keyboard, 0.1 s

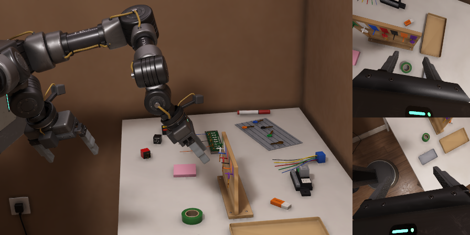R -277 595 1260, 31 86 41, 95 -24 -22, 110. L 41 721 1487, 56 83 4, 7 0 -100, 64. Base. Camera 930, -2 38 93, 100 5 0

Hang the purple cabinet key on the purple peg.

L> a2 r2 z34
